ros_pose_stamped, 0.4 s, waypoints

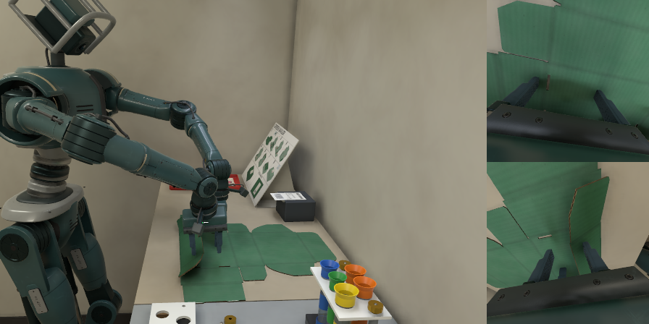R 494 -189 899, 3 26 -96, -98 -18 -8, 56. L 503 -17 865, 0 0 -100, 19 -98 0, 106. Base. Camera 618 -1209 1403, -3 97 -24, 100 5 5
right_pose: {position: {x: 0.4938, y: -0.1887, z: 0.8994}, orientation: {x: -0.763, y: 0.632, z: 0.071, w: 0.112}}
right_gripper: {position: 0.0563}
left_pose: {position: {x: 0.5034, y: -0.0166, z: 0.8648}, orientation: {x: -0.995, y: -0.095, z: -0.002, w: 0.000}}
left_gripper: {position: 0.1065}
base: {forward: 0.0000, left: 0.0000, turn_left: 0.000}

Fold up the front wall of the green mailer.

right_pose: {position: {x: 0.4979, y: -0.1889, z: 0.8887}, orientation: {x: -0.764, y: 0.631, z: 0.065, w: 0.118}}
right_gripper: {position: 0.0549}
left_pose: {position: {x: 0.4998, y: -0.0162, z: 0.8540}, orientation: {x: -0.996, y: -0.087, z: 0.006, w: 0.008}}
left_gripper: {position: 0.1070}
base: {forward: 0.0000, left: -0.0001, turn_left: 0.000}
